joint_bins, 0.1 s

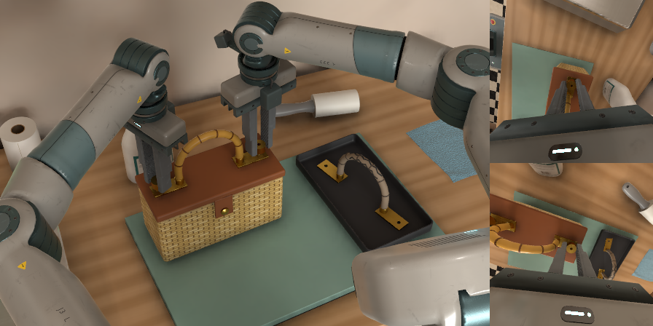R joints 95 17 -92 67 -87 91 -144, 754 -98 1008, 0 0 -100, 25 -97 0, 24. L joints 88 19 -78 72 -96 99 169, 739 100 1009, 0 0 -100, 89 45 0, 24. Torso joints 716. Base. Camera -176 278 2018, 64 -24 -73, -37 -93 -2

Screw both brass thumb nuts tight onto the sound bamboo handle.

128 128 128 128 128 128 128 0 128 128 128 128 128 128 128 0 128 128 128 128
